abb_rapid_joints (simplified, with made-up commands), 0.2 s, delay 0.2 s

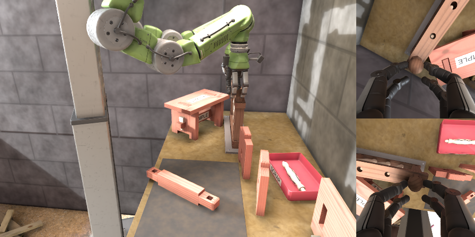R joints -16 -40 89 64 118 150 -126, 404 -104 234, 0 0 -100, -17 -99 0, 30, tips 18 -23 147, 18 23 147, -18 21 147, -18 -21 147. L joints -5 -6 67 53 117 151 131, 521 161 232, 0 0 -100, -99 -15 0, 29, tips 18 23 147, 18 -23 147, -18 -21 147, -18 21 147. Torso joints 824. Base. Camera -31 -977 534, 22 90 -39, 97 -25 -2
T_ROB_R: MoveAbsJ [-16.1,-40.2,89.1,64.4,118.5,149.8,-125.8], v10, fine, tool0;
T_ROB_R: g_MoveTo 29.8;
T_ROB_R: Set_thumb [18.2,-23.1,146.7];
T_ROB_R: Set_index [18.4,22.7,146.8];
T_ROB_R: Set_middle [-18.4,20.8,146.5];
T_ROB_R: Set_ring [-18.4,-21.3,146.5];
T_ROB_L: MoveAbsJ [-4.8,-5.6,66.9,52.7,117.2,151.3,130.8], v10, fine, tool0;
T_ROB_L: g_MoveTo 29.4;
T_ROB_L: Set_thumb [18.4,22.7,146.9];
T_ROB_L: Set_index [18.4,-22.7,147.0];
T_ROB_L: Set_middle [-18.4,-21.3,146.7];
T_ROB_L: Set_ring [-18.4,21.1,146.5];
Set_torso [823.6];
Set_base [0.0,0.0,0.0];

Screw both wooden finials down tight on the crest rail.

T_ROB_R: MoveAbsJ [-16.6,-38.0,86.4,65.8,116.3,152.5,-114.7], v60, fine, tool0;
T_ROB_R: g_MoveTo 11.7;
T_ROB_R: Set_thumb [18.2,2.0,135.6];
T_ROB_R: Set_index [18.4,-11.5,129.7];
T_ROB_R: Set_middle [-18.4,-13.7,129.5];
T_ROB_R: Set_ring [-18.4,13.1,129.5];
T_ROB_L: MoveAbsJ [-4.7,-5.1,68.3,49.8,119.0,149.0,119.7], v60, fine, tool0;
T_ROB_L: g_MoveTo 11.2;
T_ROB_L: Set_thumb [18.4,-3.8,134.9];
T_ROB_L: Set_index [18.4,13.0,130.1];
T_ROB_L: Set_middle [-18.4,14.2,129.7];
T_ROB_L: Set_ring [-18.4,-13.4,129.5];
